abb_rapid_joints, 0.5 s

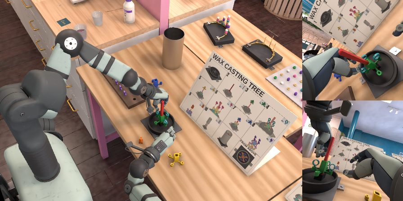R joints 55 15 77 110 -81 47 -135, 508 72 86, 68 55 -49, 68 -21 70, 17, tips 13 19 105, 13 59 105, 5 37 62, -8 34 56. L joints 138 24 30 110 35 7 -13, 553 186 89, 1 1 -100, -100 0 -1, 6, tips 13 -26 105, 13 -52 105, 5 -37 62, -8 -34 56. Torso joints 682. Base. Camera 65 -477 1093, 36 54 -76, 84 -54 1
T_ROB_R: MoveAbsJ [54.7,14.5,76.9,109.6,-81.0,46.8,-135.1], vmax, fine, tool0;
T_ROB_R: g_MoveTo 16.7;
T_ROB_R: Set_thumb [12.8,18.8,104.7];
T_ROB_R: Set_index [12.6,59.4,105.3];
T_ROB_R: Set_middle [5.4,36.8,61.8];
T_ROB_R: Set_ring [-8.2,33.8,55.6];
T_ROB_L: MoveAbsJ [138.2,24.0,30.3,110.1,34.5,7.4,-13.3], vmax, fine, tool0;
T_ROB_L: g_MoveTo 6.3;
T_ROB_L: Set_thumb [13.1,-25.7,104.6];
T_ROB_L: Set_index [12.9,-52.4,105.1];
T_ROB_L: Set_middle [5.4,-36.7,62.3];
T_ROB_L: Set_ring [-8.2,-34.1,55.6];
Set_torso [682.3];
Set_base [0.0,0.0,0.0];

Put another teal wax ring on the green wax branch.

T_ROB_R: g_MoveTo 16.6;
T_ROB_R: Set_thumb [12.7,18.9,104.7];
T_ROB_R: Set_index [12.5,59.2,105.3];
T_ROB_R: Set_middle [5.4,36.9,62.0];
T_ROB_L: MoveAbsJ [137.8,28.8,30.8,112.9,33.6,10.3,-7.5], vmax, fine, tool0;
T_ROB_L: Set_thumb [13.0,-26.0,104.6];
T_ROB_L: Set_index [12.8,-52.7,105.1];
T_ROB_L: Set_middle [5.4,-36.6,61.5];
T_ROB_L: Set_ring [-8.2,-34.1,55.3];
Set_base [0.0,0.1,0.0];
